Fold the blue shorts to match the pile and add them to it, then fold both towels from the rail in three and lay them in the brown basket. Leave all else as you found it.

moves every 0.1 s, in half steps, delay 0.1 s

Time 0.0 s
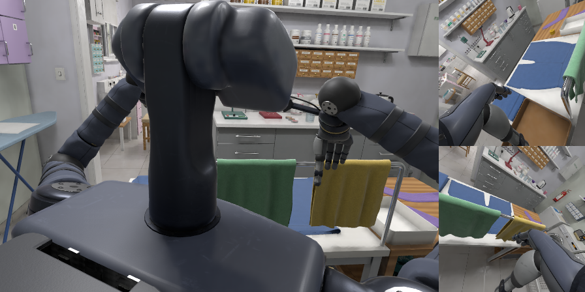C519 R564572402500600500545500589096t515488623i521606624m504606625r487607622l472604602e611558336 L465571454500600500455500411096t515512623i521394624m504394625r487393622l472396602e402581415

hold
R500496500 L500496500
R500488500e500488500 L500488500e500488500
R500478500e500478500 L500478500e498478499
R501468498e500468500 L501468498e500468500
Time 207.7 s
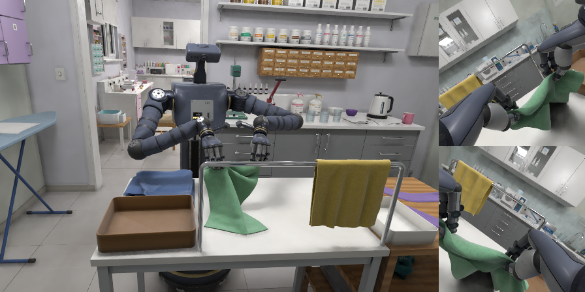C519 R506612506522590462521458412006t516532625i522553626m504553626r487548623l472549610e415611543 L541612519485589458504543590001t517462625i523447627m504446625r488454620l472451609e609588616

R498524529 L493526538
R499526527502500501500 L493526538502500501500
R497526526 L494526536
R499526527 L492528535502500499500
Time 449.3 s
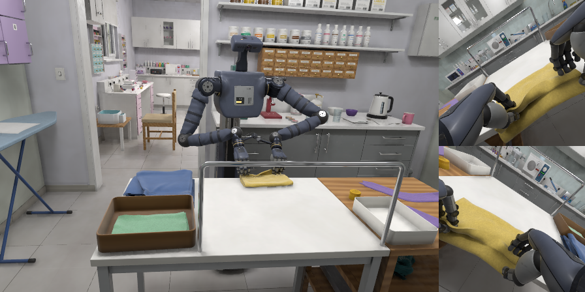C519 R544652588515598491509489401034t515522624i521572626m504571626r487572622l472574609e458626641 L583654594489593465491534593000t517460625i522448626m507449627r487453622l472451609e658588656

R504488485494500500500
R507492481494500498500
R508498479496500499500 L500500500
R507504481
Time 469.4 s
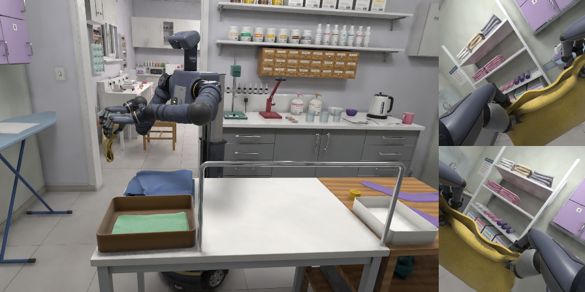C519 R359597590457583464428445458003t513536625i522554627m503554626r488546621l472549609e386622681 L377597551446583490578555530004t520468626i520448626m504450625r488456620l472451609e485560511

B530500500
B519500500
B509500500
B502500505
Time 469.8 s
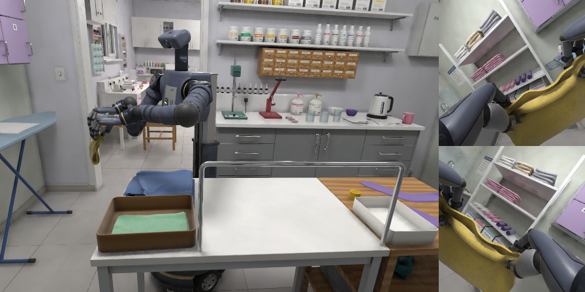C519 R349597583458583464428445457003t513536625i522554627m503554626r488546621l472549609e375622673 L368597544446583490578555530004t520468626i520448626m504450625r488456620l472451609e474560502

B499500515
B499500527
L503500497 B500500539
R499500496 B500500549
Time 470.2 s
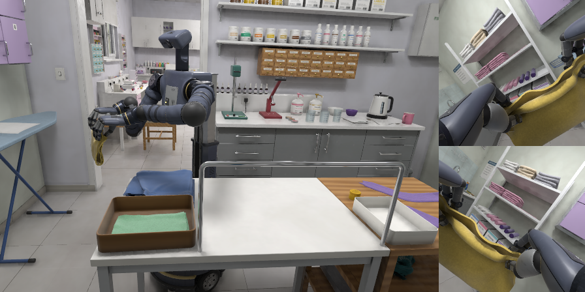C519 R353597578459583461431445454003t513536625i522554627m503554626r488546621l472549609e374622669 L374596540446583486576555534004t520468626i520448626m504449625r488456620l472451609e479560503

B500500558
R504498499 B500500565
B500500571
L502500499 B500500575
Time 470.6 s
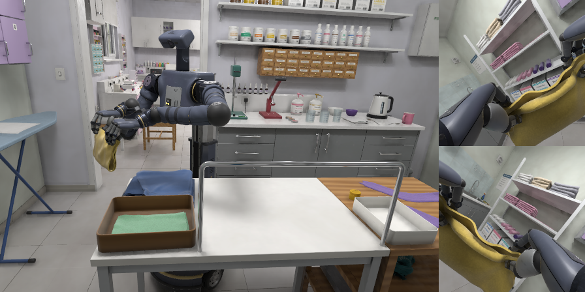C519 R367597558467583455440445442003t514536625i522554627m503554626r488545621l472549609e370622653 L394596525450583477569555547005t519468626i520448626m504449625r488456620l472451609e503560507

B500500577
B500500576
B500500573
B500500569
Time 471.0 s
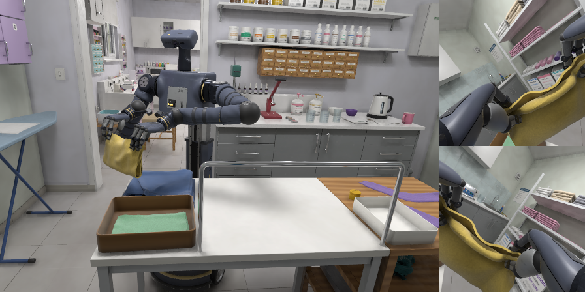C519 R388597538478583448455445430003t515536625i522554627m503554626r488545620l472549609e369622631 L423597511456583466556555562005t518468626i520448626m504449626r488455621l472451609e532560520

B500500563
B500500555
L498500501 B500500546
R498500501 B500500535
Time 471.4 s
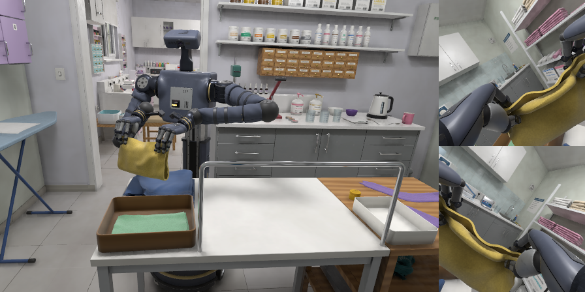C519 R406597527487583446468445423003t515536625i522554627m503554626r488544620l472549609e373622613 L445597506462583459545555570005t517468626i520448626m504448626r488455621l472451609e554560536

Lr501502499 B500500523
L496498501 B500500511
R496500501
hold
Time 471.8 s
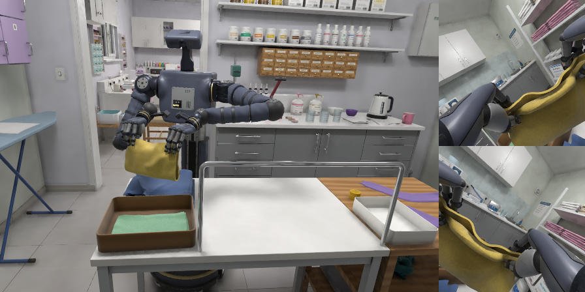C519 R415597523491583445474445421003t515536625i522555627m503554626r488544620l472549609e375622606 L455597506466583456539555574005t517468626i520448626m504448626r488455621l472451609e562560543

hold
L500500500
hold
hold
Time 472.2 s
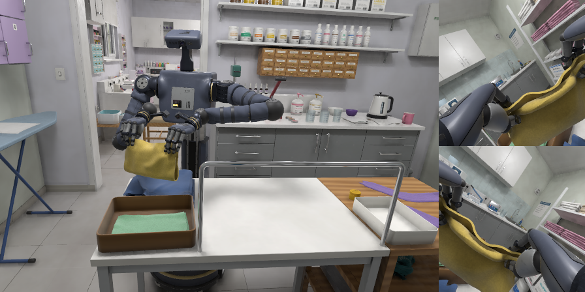C519 R415597523492583445474445421003t515536625i522555627m503554626r488544620l472549609e375622606 L454597505466583456539555574005t517468626i520448626m504448626r488455621l472451609e561560543

hold
R500500492500498500500 L501500496500498500500
R503500482500496500500 L504500493500494500500
R504500470500492500500 L507500490500492500500
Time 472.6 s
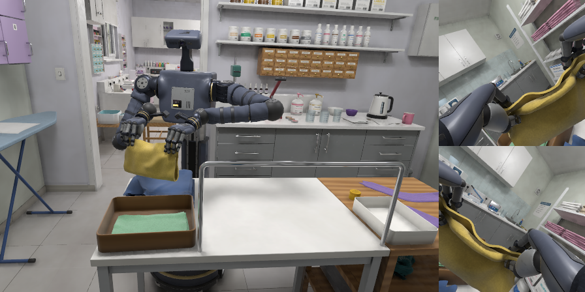C519 R415597522492583445475445421003t515536625i522555627m503554626r488544620l472549609e375622606 L454597505466583456539555574005t517468626i520448626m504448626r488455621l472451609e561560543

R506498458500488500500 L511500484500490500500
R506498450500488500500 L512500479500488500500
R508500444502486499500 L514500475502484501500
R507500440502484499500 L513500470502484501500
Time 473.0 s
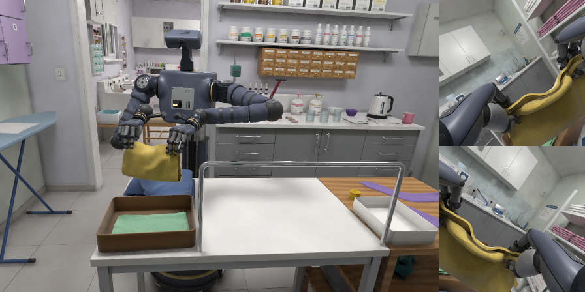C519 R416597513496583444480445419003t515536625i522555627m503553626r488544620l472549609e374620602 L457597502469583454534555577005t517468626i521448626m504448626r488455621l472451609e561561542

R507500440500484500500 L513500468500484500500
R508500442500484500500e487478471 L513500468501484498500
R508500442500484500500e487476471 L512500466501484498500
R507500442500484500500e491476472 L510500465500484500500
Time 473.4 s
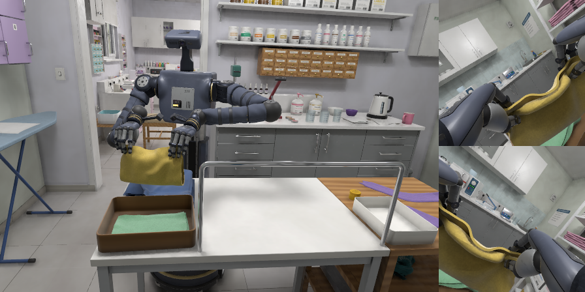C519 R418597499503584446491446416003t516536625i522555627m503553626r488544620l472549609e372615595 L460597494476584451523554581005t516468626i521448626m504448626r488455621l472451609e559561541

R507502442501484498500e494478471 L511502463500484500500
R507502442501484498500 L511502462500484500500
R507500442500484500500 L509502461500484500500e482496489
R507500442500484500500 L510502459500484500500
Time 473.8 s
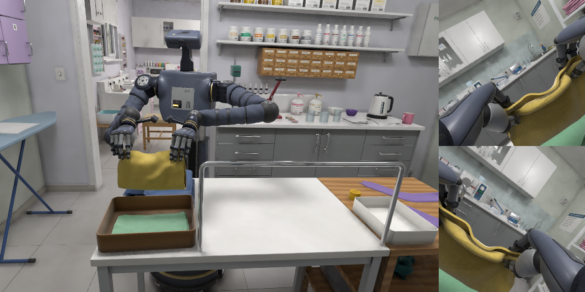C519 R420597486510584447501447415003t516536625i522555627m503553625r488544620l472549609e371610589 L463597485482584449513554583005t515468626i521448626m504448626r488455621l472451609e556561539

R507502442500484500500 L508500459500484500500
R506504443500484500500 L506502458502484501500
R504504443500484500500 L505502456502484501500
R505504441501488498500 L505504454500488500500
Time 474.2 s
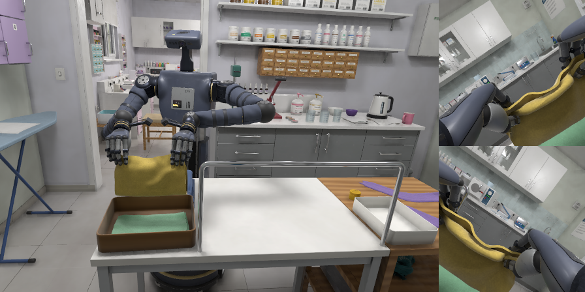C519 R421598473516585449511447416003t516536625i522555627m503553625r488543620l472549609e371604581 L464598476488585448503553585005t515468626i521448626m504448626r488455621l472451609e551561537

R507506442501492498500 L504506449501492498500e484494491
R509512440502496501500 L506512443502496499500
R507518440 L507516440
R507524442502500501500 L507524442502500501500
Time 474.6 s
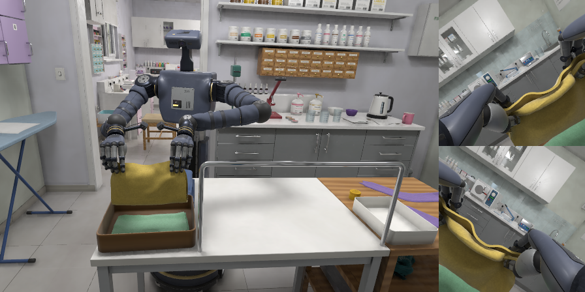C519 R422600459519585451515448416003t517536625i522555627m503553625r488543620l472549609e375597573 L465600464492585449499551586005t515468626i521448626m504448626r488455621l472451609e547561535

R505528447504500501500 L505526445504500501500
R504532457504500501500 L505530456504500501500
R503536468504500501500 L503536468504500501500e485508496
R504540478504502501500 L502540478e490510499
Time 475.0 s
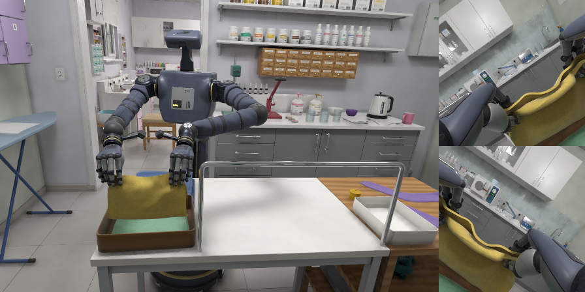C519 R423607449519587454515451414003t517536625i522555627m503553625r488543620l472549609e382591566 L467607453491587451499549587005t515468626i521448626m504448626r488455621l472451609e543564534

R503540484 L503538484502500501500e490514499
R503536490502500501500 L503534490
R499524496 L502524494502500501500
R501510498502500501500 L498512499
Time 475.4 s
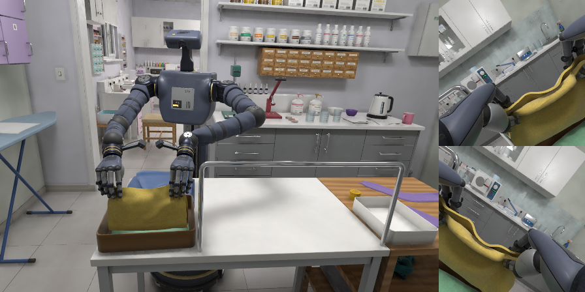C519 R424615445518588455515453413003t517536625i522555627m503553625r488543620l472549609e387589564 L467615449491588453499547588005t515468626i521448626m504448626r488455621l472451609e541566533

hold
hold
hold
hold
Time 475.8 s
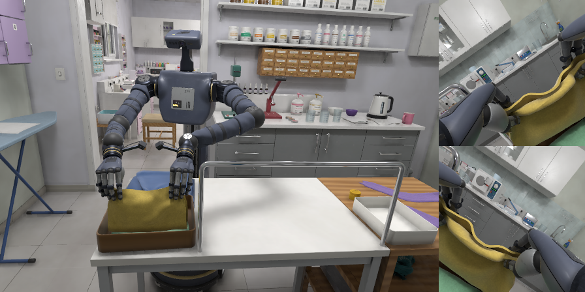C519 R424615445518588456515453413003t517536625i522555627m503553625r488543620l472549609e388589564 L467616449491588453499547588005t515468626i521448626m504448626r488455621l472451609e540567533

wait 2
R499500502
R500504500 L501502498
R499508498 L501508496
R499514496 L501514496502500501500
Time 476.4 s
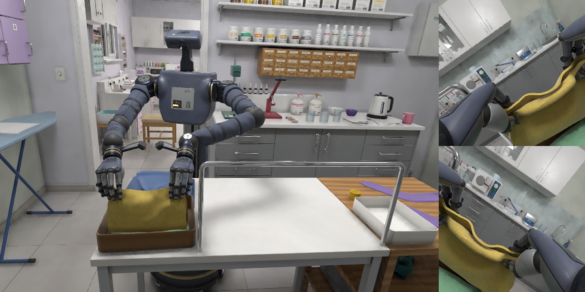C519 R424616445518588456515453413003t517536625i522555627m503553625r488543620l472549609e388589564 L467616449491588453499547588005t515468626i521448626m504448626r488455621l472451609e540567533

R501518496 L501518496
R501522498 L501522498
R500524500 L500524500
R501526504 L501524504502500501500
